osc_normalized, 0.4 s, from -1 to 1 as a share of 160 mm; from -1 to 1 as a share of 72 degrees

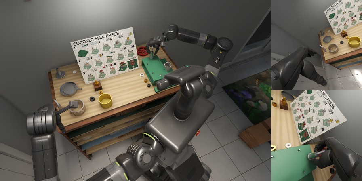R 454 -373 151, 0 0 -100, 94 33 0, 23, tips 15 28 124, 24 65 125, 6 66 125, -10 41 63, -22 40 58. L 370 367 320, 0 0 -100, -98 18 0, 96, tips 15 12 123, 21 -106 124, 4 -106 125, -13 -107 122, -28 -104 102. Base. Camera -60 351 977, 37 -41 -83, -72 -69 1

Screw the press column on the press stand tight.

[0.005, -0.007, 0.003, -0.003, 0.001, 0.549, 0.52, 0.000, 0.000, 0.000, 0.000, 0.000, 0.000, 0.000, 0.000, 0.000, 0.000, 0.000, 0.013, 0.006, -0.002, 0.006, 0.000, 0.000, 0.000, 0.000, 0.000, 0.000, -1.00, 0.000, 0.000, 0.000, 0.000, 0.000, 0.000, 0.000, 0.000, 0.000, 0.000, 0.000, 0.000, 0.000, 0.000, 0.000, 0.000, 0.000, 0.000]
